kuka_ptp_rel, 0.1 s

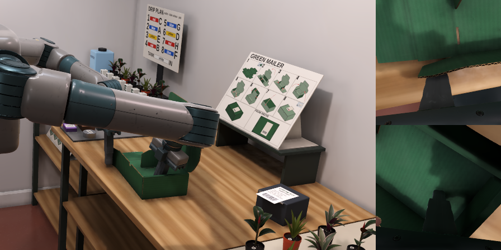R joints 81 18 -102 87 -86 61 -131, 590 35 15, -10 30 -95, 29 -90 -31, 0. L joints 75 52 -95 119 70 -78 65, 514 263 23, 6 0 -100, -7 -100 0, 0. Torso joints 730. Base. Camera -158 -1354 721, 50 82 -29, 87 -49 11

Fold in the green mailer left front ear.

R: GRIP(0.2)
L: PTP_REL {A1 0.04, A2 -0.83, A3 0.34, A4 -1.65, A5 0.06, A6 0.23, A7 -0.82}
L: GRIP(0.1)
